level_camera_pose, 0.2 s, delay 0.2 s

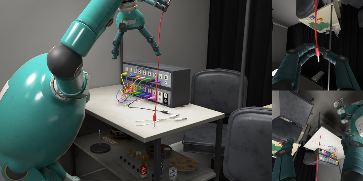R -1 98 968, 15 94 31, -96 7 26, 126, tips 0 -75 146, 12 74 147, -12 74 147. L 118 -67 1279, 89 45 4, -5 1 100, 7, tips 0 12 145, 12 -13 146, -12 -12 147. Base. Camera 490, 0 23 97, 100 0 0
R500524492515594531404507526126t500500500i500500500m500500500 L530483570589545504495501600007t500500500i500500500m500500500 B500500500

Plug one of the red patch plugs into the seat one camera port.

L530483570589545504495501600000t500480490i500516493m500519491
